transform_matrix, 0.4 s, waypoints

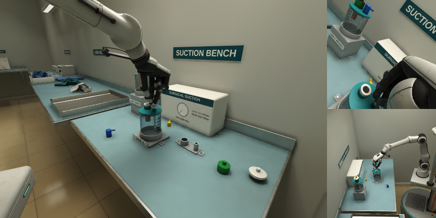R 626 229 202, 6 5 -100, 79 61 8, 0, tips 22 63 174, 33 78 177, 9 77 176, -14 58 84, -30 56 76. Base. Camera 423 -357 393, 38 86 -35, 91 -40 1
matrix: -0.616 0.786 0.064 0.626 0.788 0.613 0.051 0.229 0.000 0.082 -0.997 0.202; gripper: 0.000; thumb: 0.022 0.063 0.174; index: 0.033 0.078 0.177; middle: 0.009 0.077 0.176; ring: -0.014 0.058 0.084; little: -0.030 0.056 0.076
base: 0.000 0.000 0.000

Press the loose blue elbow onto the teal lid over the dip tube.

matrix: -0.882 0.469 0.036 0.543 0.470 0.881 0.048 0.280 -0.009 0.059 -0.998 0.194; gripper: 0.030; thumb: 0.022 0.040 0.177; index: 0.034 0.092 0.178; middle: 0.009 0.092 0.178; ring: -0.014 0.058 0.093; little: -0.030 0.055 0.085
